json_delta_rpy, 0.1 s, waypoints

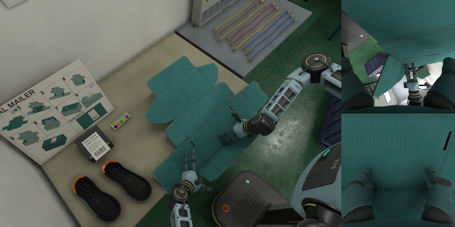R 410 -52 810, 41 0 -91, 0 -100 0, 112, tips 18 -66 131, 19 67 131, -19 66 131, -19 -66 131. L 390 204 820, 14 -76 -64, 84 -25 49, 112, tips 19 91 116, 19 -95 113, -19 -94 113, -19 94 113. Base. Camera 325 432 1722, 35 -33 -88, -70 -72 -1

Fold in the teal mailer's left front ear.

{"right": {"position": {"x": 1.4, "y": 0.0, "z": -3.6}, "rotation": {"roll": -0.2, "pitch": 1.0, "yaw": 0.0}, "thumb": {"thumb_x": -0.4, "thumb_y": 0.0, "thumb_z": 0.0}, "index": {"index_x": 0.0, "index_y": -0.3, "index_z": 0.1}, "middle": {"middle_x": 0.0, "middle_y": -1.5, "middle_z": 1.0}, "ring": {"ring_x": 0.0, "ring_y": 0.5, "ring_z": 0.3}}, "left": {"position": {"x": 18.9, "y": -24.0, "z": 2.3}, "thumb": {"thumb_x": -0.3, "thumb_y": 4.2, "thumb_z": -3.5}, "index": {"index_x": 0.0, "index_y": 0.6, "index_z": 0.7}, "middle": {"middle_x": 0.0, "middle_y": 0.3, "middle_z": 0.4}, "ring": {"ring_x": 0.0, "ring_y": -0.4, "ring_z": 0.4}}, "base": {"forward": 0.4, "left": 0.1, "turn_left": 0.0}}
